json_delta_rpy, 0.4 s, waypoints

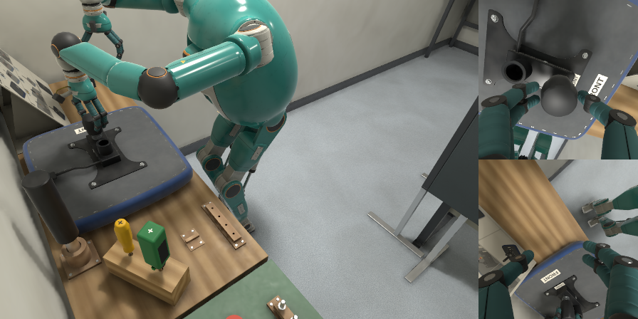R 417 -188 990, 0 0 -100, -89 46 0, 75, tips 0 -47 145, 12 46 147, -12 46 146. L 532 73 915, 0 0 -100, 42 -91 0, 57, tips 0 38 145, 12 -37 146, -12 -36 146. Base. Camera 552 987 1523, -38 -63 -68, -87 49 4

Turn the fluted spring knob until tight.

{"right": {"position": {"x": 0.0, "y": -0.1, "z": 0.0}, "thumb": {"thumb_x": 0.0, "thumb_y": -0.6, "thumb_z": 0.3}, "index": {"index_x": 0.0, "index_y": 0.3, "index_z": 0.1}, "middle": {"middle_x": 0.0, "middle_y": 0.5, "middle_z": 0.0}}, "left": {"position": {"x": 0.0, "y": -0.3, "z": -0.1}, "rotation": {"roll": -0.1, "pitch": -0.1, "yaw": 48.8}, "thumb": {"thumb_x": 0.0, "thumb_y": 0.3, "thumb_z": 0.0}, "index": {"index_x": 0.0, "index_y": -0.8, "index_z": 0.0}, "middle": {"middle_x": 0.0, "middle_y": 0.3, "middle_z": 0.1}}, "base": {"forward": 0.0, "left": -0.1, "turn_left": 0.0}}
